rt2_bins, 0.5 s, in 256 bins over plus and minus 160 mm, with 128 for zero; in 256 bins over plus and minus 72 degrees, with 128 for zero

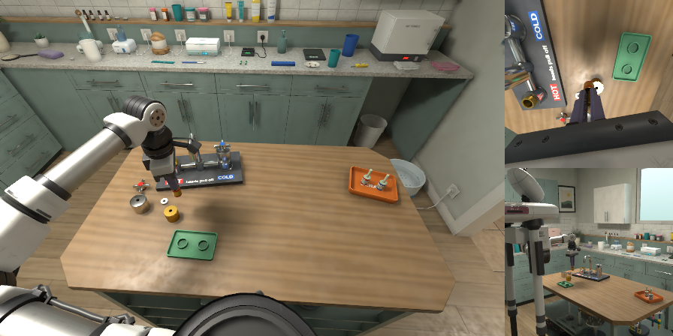R 667 180 989, 0 -1 -100, -99 -17 0, 7. Base. Head -4 46. Camera 251 -6 1461, 70 -5 -72, -8 -100 0

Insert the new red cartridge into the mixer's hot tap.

0 221 155 132 128 128 156 255 128 128 128 128 128
